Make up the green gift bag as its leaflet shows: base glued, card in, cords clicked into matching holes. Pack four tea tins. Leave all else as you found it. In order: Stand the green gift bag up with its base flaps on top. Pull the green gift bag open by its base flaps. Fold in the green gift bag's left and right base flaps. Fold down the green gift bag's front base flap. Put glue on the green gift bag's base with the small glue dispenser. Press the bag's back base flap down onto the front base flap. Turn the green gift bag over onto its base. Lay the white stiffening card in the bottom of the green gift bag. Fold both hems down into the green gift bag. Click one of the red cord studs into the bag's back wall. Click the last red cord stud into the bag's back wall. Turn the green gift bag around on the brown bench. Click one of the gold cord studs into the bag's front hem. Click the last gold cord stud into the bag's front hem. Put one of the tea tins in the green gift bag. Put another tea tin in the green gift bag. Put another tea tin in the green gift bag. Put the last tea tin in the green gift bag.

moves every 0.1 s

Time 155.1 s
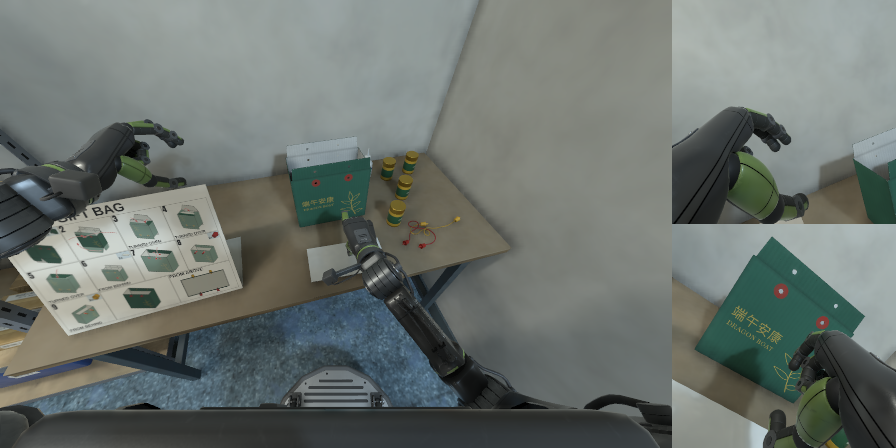C550 R511626353483582556483442580030t515516607i516579607m506544574r490540566l479539560e573628254 L431558341533570564517562423058t515490624i524417626m506417625r490459566l478461559e370543233 E500550

R498487515505500501500
R497488515505500501500e500496515
R497491515505500501500e506494518
R500498510e504496511
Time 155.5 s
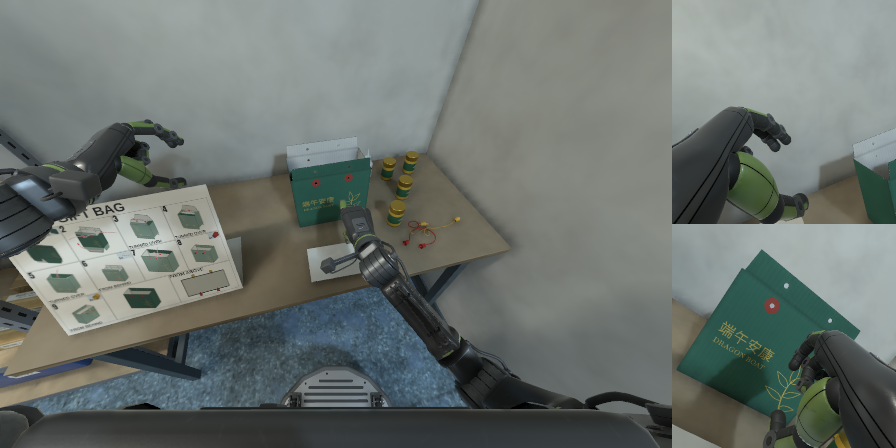C550 R510622361482577561484436575030t515516607i516579607m506544574r490540566l479539560e574626261 L431558341533570564517562423058t515490624i524417626m506417625r490459566l478461559e371543233 E500550

R500505504
R500507502
R500507502
R501506502
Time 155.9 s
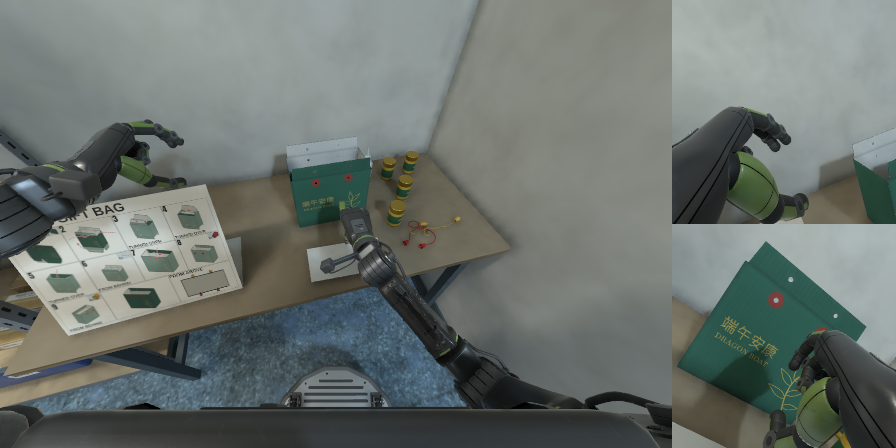C550 R509626362482577561484436575030t515516607i516579607m506544574r490540566l479539560e573626261 L431558341533570564517562423058t515490624i524417626m506417625r490459566l478461559e371543233 E500550

R501505502
hold
hold
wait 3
R500499498
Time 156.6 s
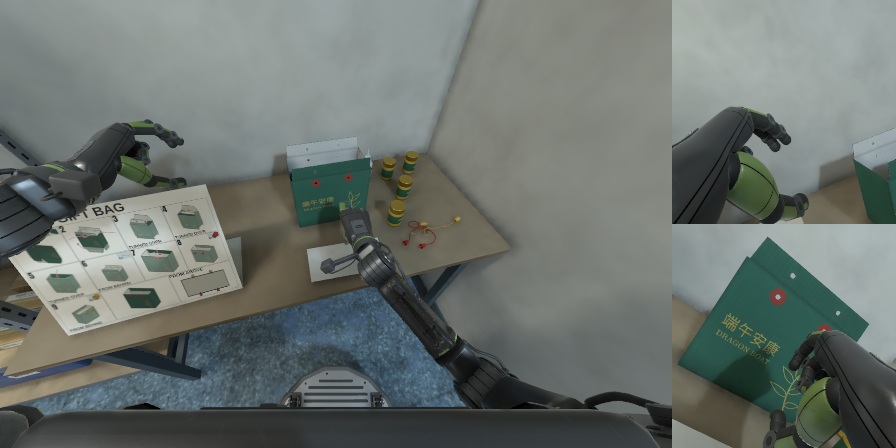C550 R509627362482577561484436575030t515516607i516579607m506544574r490540566l479539560e573626261 L431558341533570564517562423058t515490624i524417626m506417625r490459566l478461559e371543233 E500550

hold
hold
hold
R506501479493500499500
R510504459487500498500
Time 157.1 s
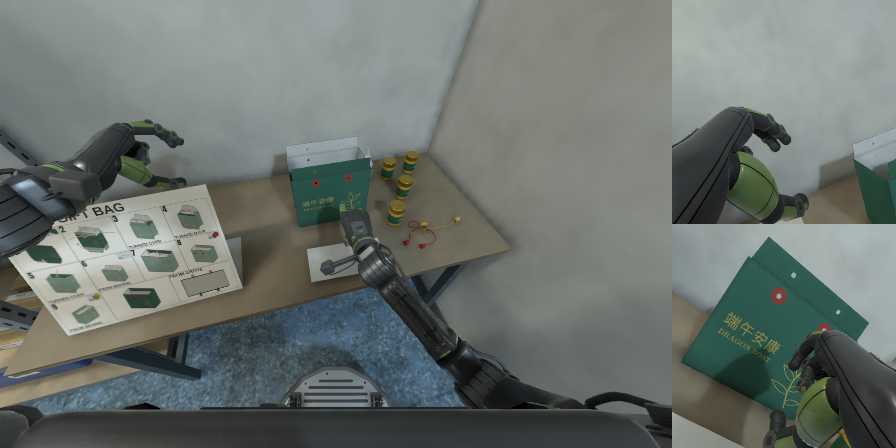C550 R510627358483580558484440578030t515516607i516579607m506544574r490540566l479539560e575626259 L431559341533570564517562423058t515490624i524417626m506417625r490459566l478461559e371543233 E500550

R511507453484499497500
R511513455483499497500e515499486
R509525461483500497500e512500486
R507533471485500496500
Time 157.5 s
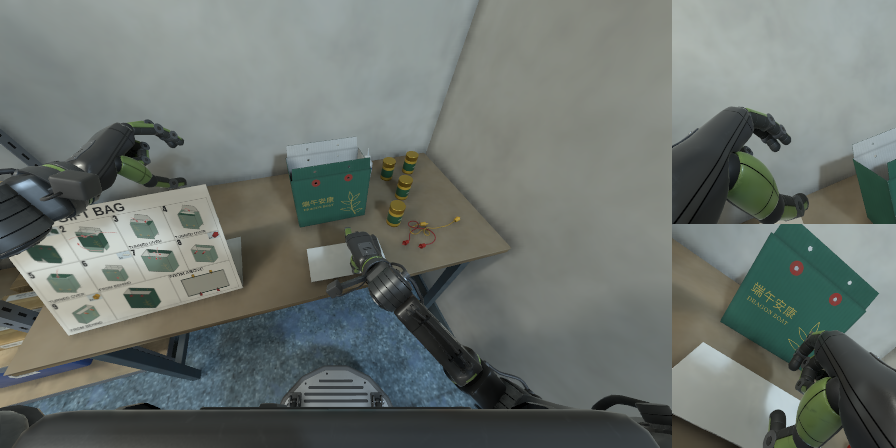C550 R514634339486592537481461590030t515516607i516579607m506544574r490540566l479539560e580626252 L431558341533570564517562423058t515490624i524417626m506417625r490459566l478461559e370543233 E500550

R504522484491500498500
hold
R501500499499500500500
hold
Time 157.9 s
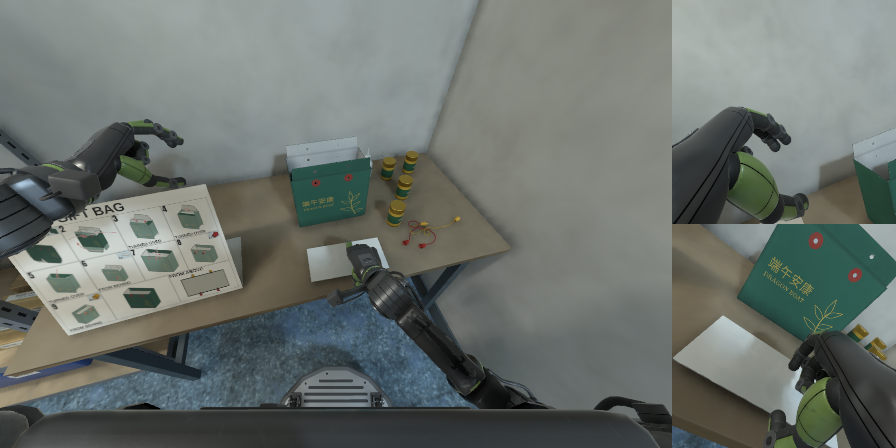C550 R515640334488595529481469593030t515516607i516579607m506544574r490540566l479539560e581626249 L430558341533570564517562423058t515490624i524417626m506417625r490459566l478461559e371543233 E500550

hold
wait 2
R501499501
R501500501
hold
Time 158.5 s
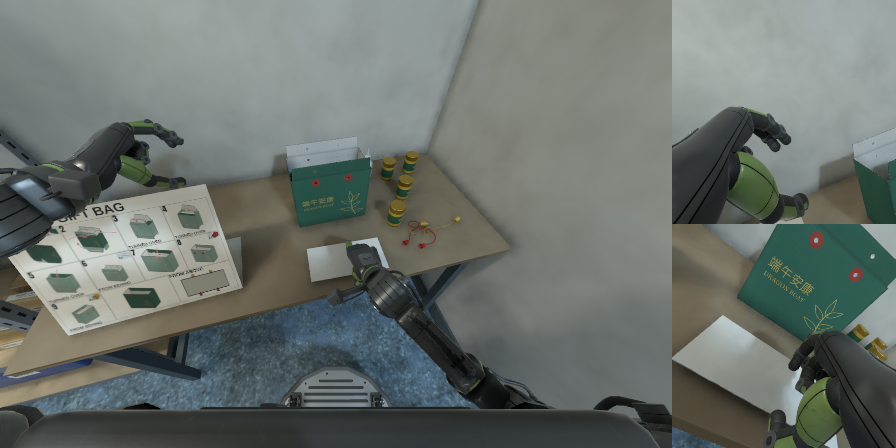C550 R515640335488595529480469593030t515516607i516579607m506544574r490540566l479539560e581626250 L430558341533570564517562423058t515490624i524417626m506417625r490459566l478461559e371543233 E500550

hold
hold
R500513502500500499500
R499525505500499499500
R499519504
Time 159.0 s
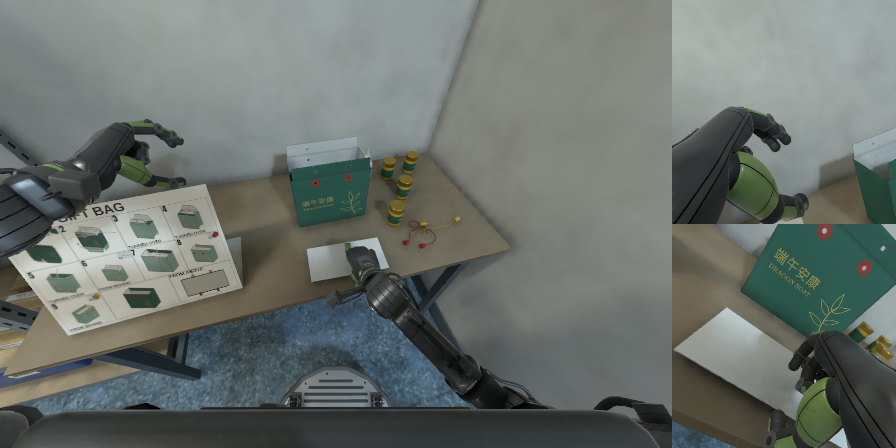C550 R515646336489595529479469593030t515516607i516579607m506544574r490540566l479539560e581627249 L430558341533570564517562423058t515490624i524417626m506417625r490459566l478461559e371543233 E500550

hold
hold
hold
R501500499
R501502500
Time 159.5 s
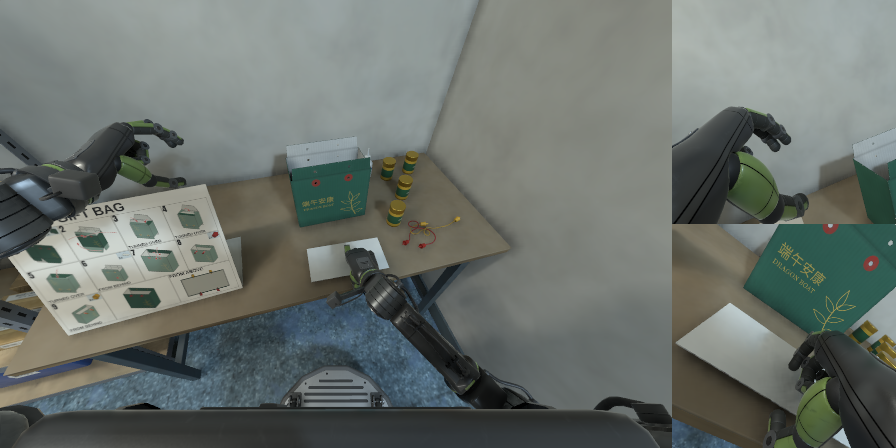C550 R514648336488595529479469593030t515516607i516579607m506544574r490540566l479539560e581627249 L431558341533570564517562423058t515490624i524417626m506417625r490459566l478461559e371543233 E500550

R500503500
R500504500
R500504499
R501503499
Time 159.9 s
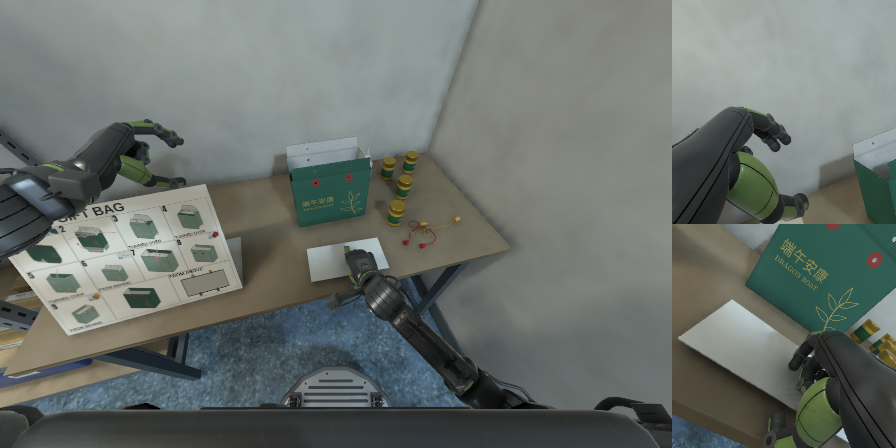C550 R514650336488595529479469593030t515516607i516579607m506544574r490540566l479539560e581627248 L431558341533570564517562423058t515490624i524417626m506417625r490459566l478461559e371543233 E500550

R501503500500501500500
R501504500
R501499500500500500500
Rt501499500
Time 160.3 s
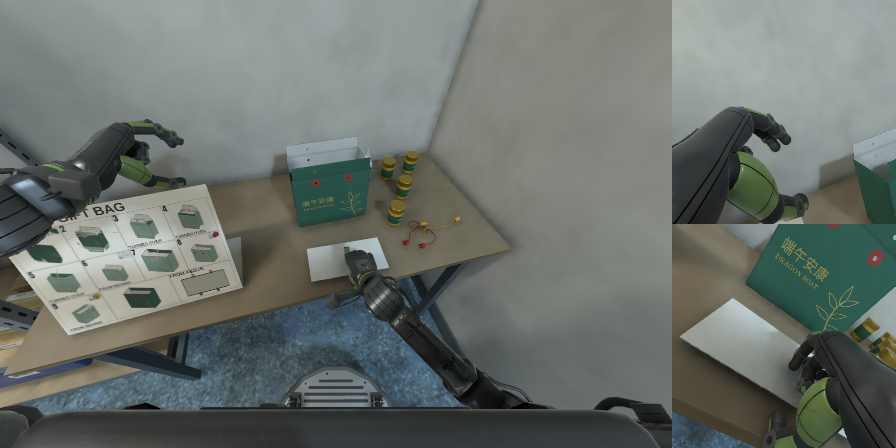C550 R514650336489595529480469593030t515517607i516579607m506544574r490540566l479539560e580627248 L430558341533570564517562423058t515490624i524417626m506417625r490459566l478461559e371543234 E500550

hold
hold
hold
hold
R500497501504501501500
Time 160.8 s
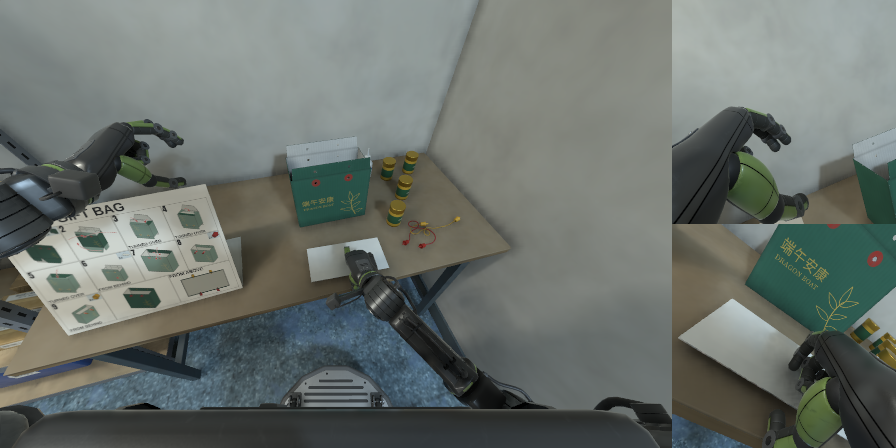C550 R514650336489595529480469593031t516516607i516579607m506544574r490540566l479539560e580627248 L430558341533570564517562423058t515490624i524417626m506417625r490459566l478461559e371543233 E500550

R500494502507501502500
R500494502508500502500
R501495503508500502500
R501496503507500502500
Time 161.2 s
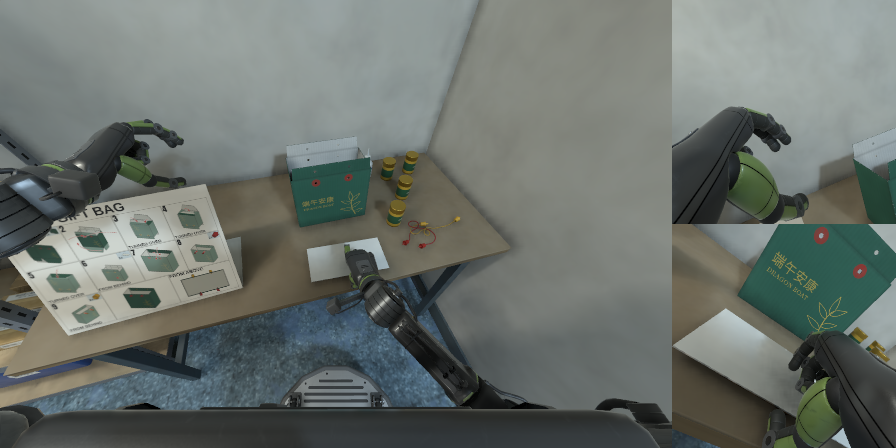C550 R514648338486591540481458589031t516516607i516579607m506544574r490540566l479539560e580627244 L430558341533570564517562423058t515490624i524417626m506417625r490459566l478461559e371543233 E500550

R500497502506500502500
R500498502506500501500
R500497502505500501500
R500496502505500501500
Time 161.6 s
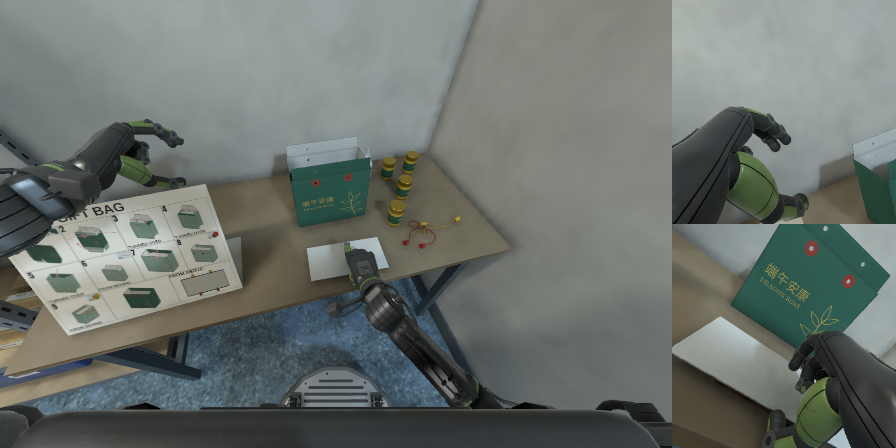C550 R514646339485587547482451585031t516516607i516579607m506544574r490540566l479539560e579627241 L431558341533570564517562423058t515490624i524417626m506417625r490459566l478461559e371543233 E500550

R501496503504500501500
R501496503502500501500
R500496503
R500495504
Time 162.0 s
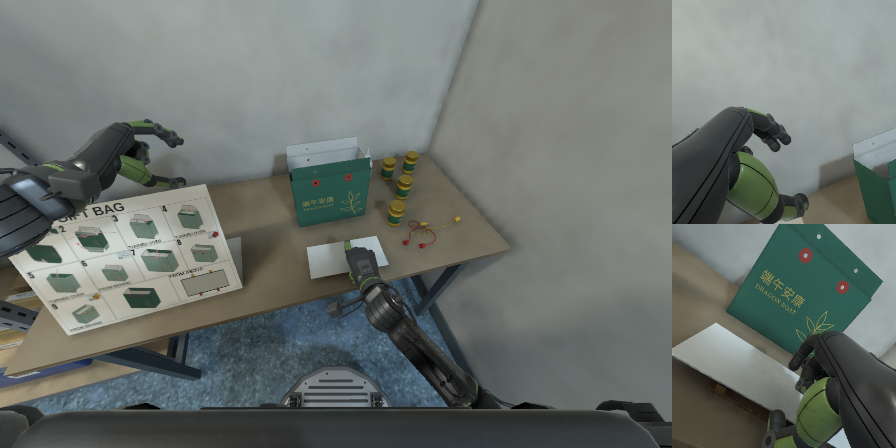C550 R513645340484585550482447583031t516516607i516579607m506544574r490540566l479539560e579628241 L430558341533570564517562423058t515490624i524417626m506417625r490459566l478461559e371543233 E500550

R500494505
R500492505501500500500
R500490505
R500488505
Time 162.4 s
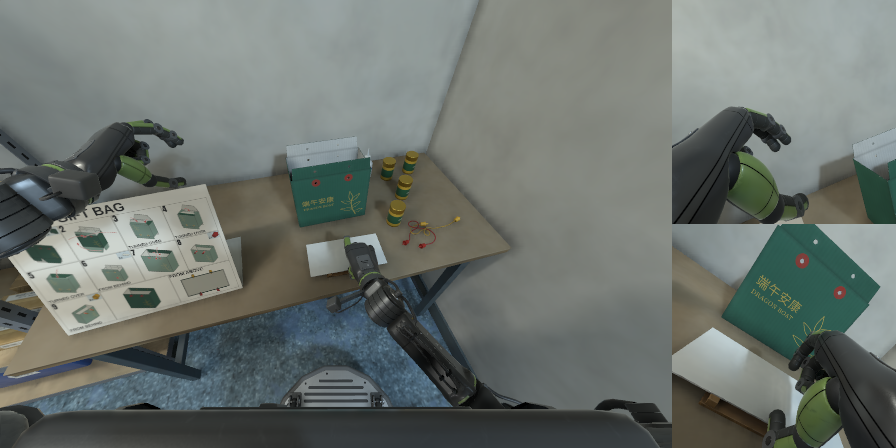C550 R513642343484584551482447583031t516516607i516579607m506544574r490540566l479539560e579628244 L431558341533570564517562423058t515490624i524417626m506417625r490459566l478461559e371543233 E500550

R499487506501500500500
hold
R500497501
hold
hold
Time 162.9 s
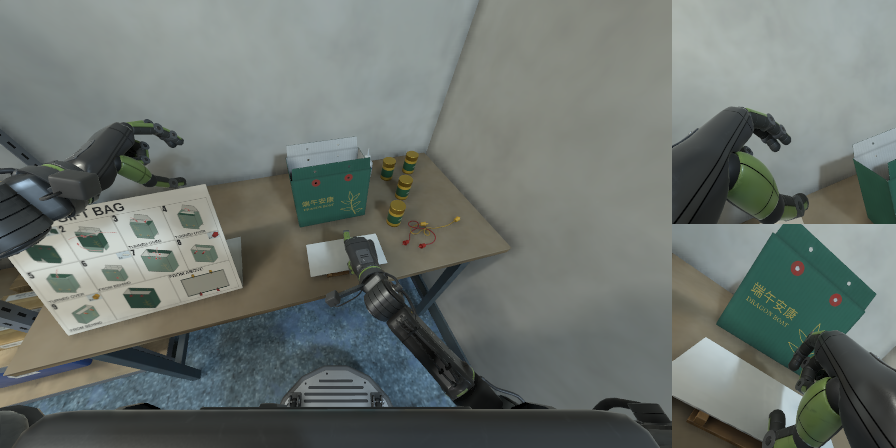C550 R513638344484584552482446582031t516516607i516579607m506544574r490540566l479539560e578628246 L431558341533570564517562423058t515490624i524417626m506417625r490459566l478461559e371543233 E500550

R502506494493500499500
R503512490487500498500
R502514491488500498500
R501514495491500498500e503498508
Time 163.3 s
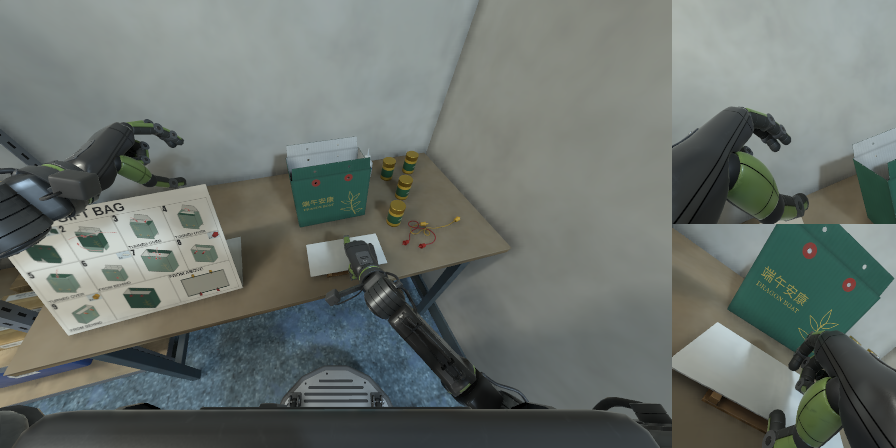C550 R513643341486591540482458589031t516516607i516579607m506544574r490540566l479539560e579627248 L431558341533570564517562423058t515490624i524417626m506417625r490459566l478461559e371543233 E500550

R501513498493499499500e503498508
R502512501495500499500e500499506
R501507503497500499500e498500505
R499501504
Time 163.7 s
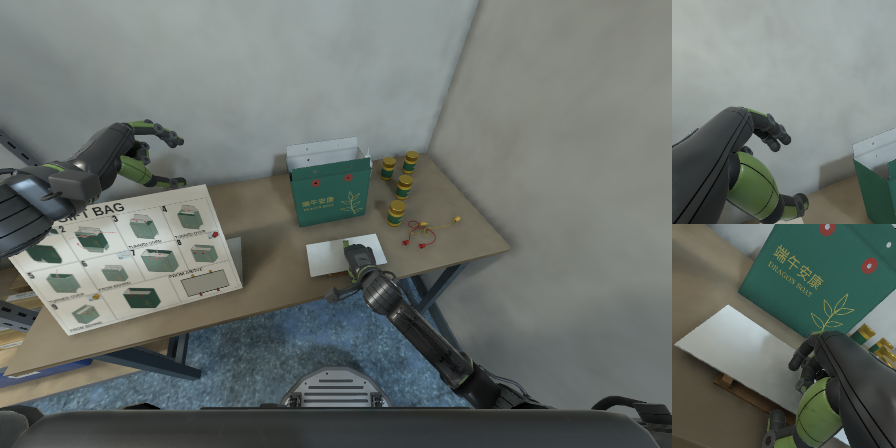C550 R513648341487594532480466592031t516516607i516579607m506544574r490540566l479539560e579627251 L431558341533570564517562423058t515490624i524417626m506417625r490459566l478461559e371543233 E500550

R499499506
R499499507
R500499507
R499499508
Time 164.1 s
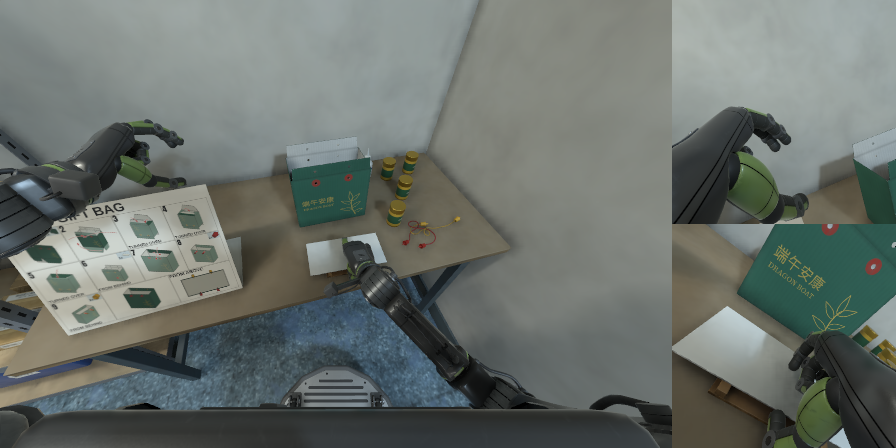C550 R513648344488594532480466592031t516516607i516579607m506544574r490540566l479539560e578627253 L431558341533570564517562423058t515490624i524417626m506417625r490459566l478461559e371543233 E500550

R499499507
R499499506
R500499505
R501499504
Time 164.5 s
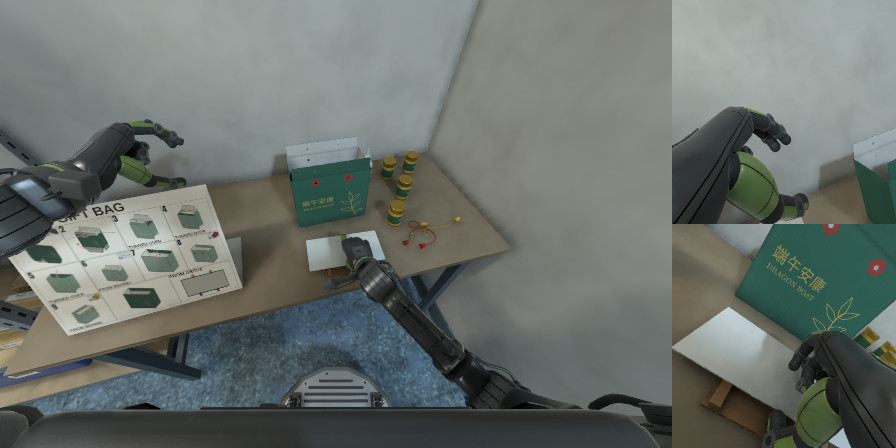C550 R512648347487594532480466592031t516516607i516579607m506544574r490540566l479539560e577626256 L431558341533570564517562423058t515490624i524417626m506417625r490459566l478461559e371543233 E500550

hold
hold
R501500497
R501500496
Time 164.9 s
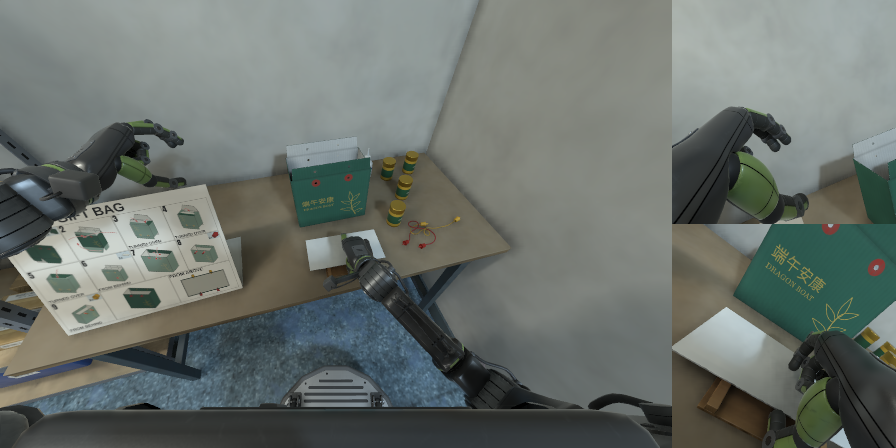C550 R512648347487594532480466592031t516516607i516579607m506544574r490540566l479539560e577626256 L431558341533570564517562423058t515490624i524417626m506417625r490459566l478461559e371543233 E500550

R501499497
hold
hold
R500500503
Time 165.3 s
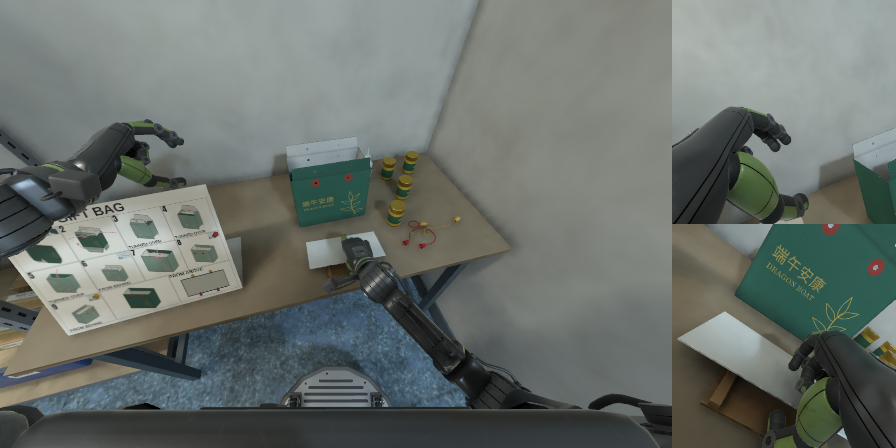C550 R512648346488594532480466592031t516516607i516579607m506544574r490540566l479539560e577627255 L431558341533570564517562423058t515490624i524417626m506417625r490459566l478461559e371543233 E500550

R499500507
R498500509
R499499508
R499499507
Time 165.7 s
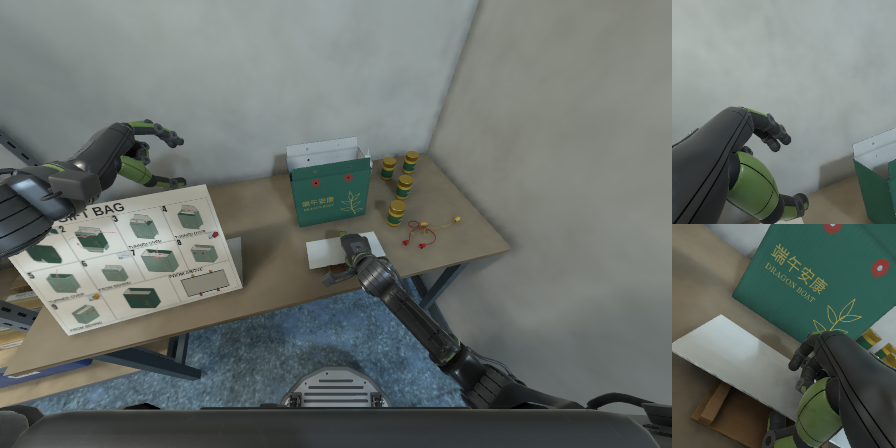C550 R511648350488594532480466592031t516516607i516579607m506544574r490540566l479539560e576626258 L431558341533570564517562423058t515490624i524417626m506417625r490459566l478461559e371543233 E500550

R500499505
R500497502501501500500
R501494500502501501500
R500492500503500501500
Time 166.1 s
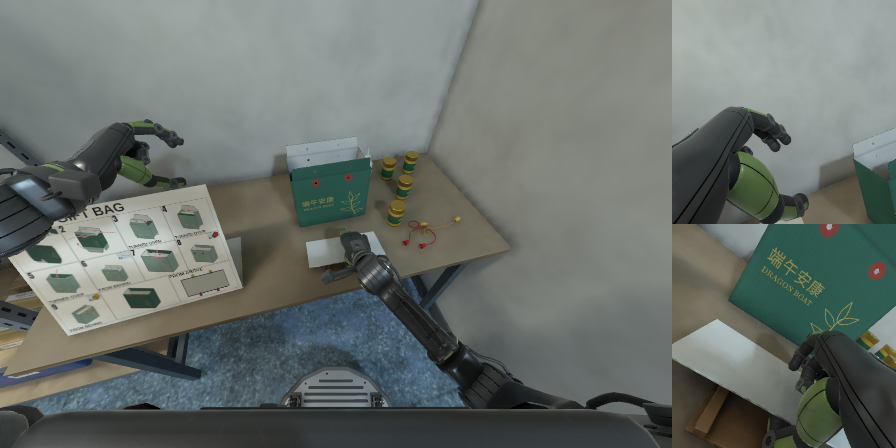C550 R511647351487593534481464591031t516516607i516579607m506544574r490540566l479539560e575626258 L431558341533570564517562423058t515490624i524417626m506417625r490459566l478461559e371543233 E500550

R501491501504500501500
R500489502505500501500
R500487503506500501500
R500485504507500501500
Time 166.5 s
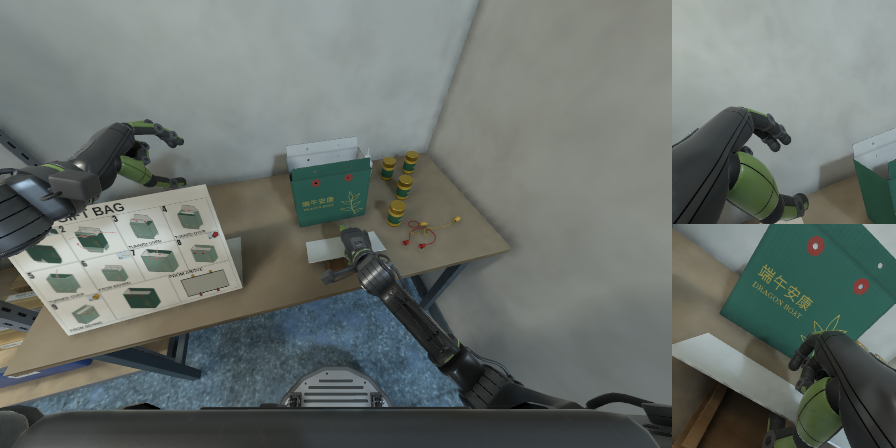C550 R511642353486590541482457588031t516516607i516579607m506544574r490540566l479539560e575626258 L431558341533570564517562423058t515490624i524417626m506417625r490459566l478461559e371543233 E500550

R500484505507500502500
R499483506507500502500
R499484507508500502500e500500502
R499485508508500502500
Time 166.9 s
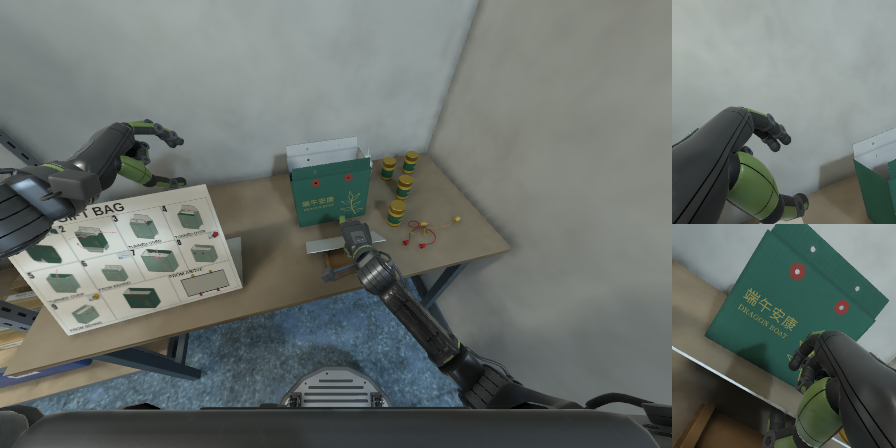C550 R510635356484584551483446583031t516516607i516579607m506544574r490540566l479539560e574626258 L431558341533570564517562423058t515490624i524417626m506417625r490459566l478461559e371543233 E500550

R500487508507500501500
R499487509508500501500
R499489509507500502500
R500492507505500502500
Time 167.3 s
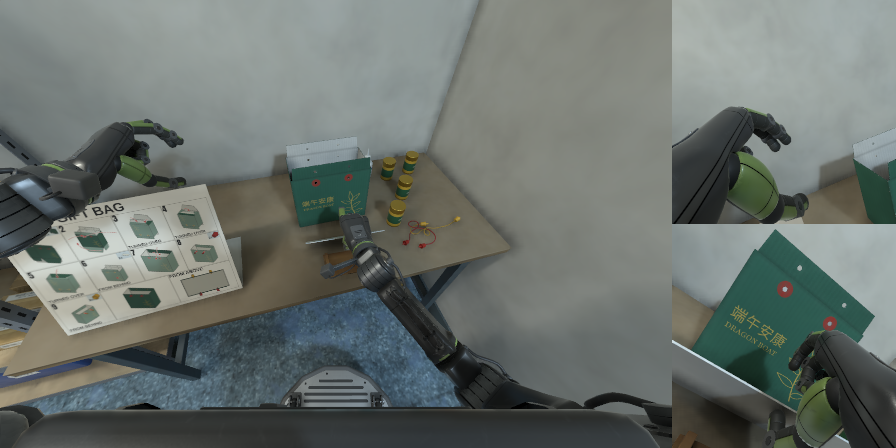C550 R509630360482578560484438577031t516516607i516579607m506544574r490540566l479539560e573627258 L431558341533570564517562423058t515490624i524417626m506417625r490459566l478461559e371543233 E500550

R500493505504500501500
R500496503
R500499501501500500500
hold
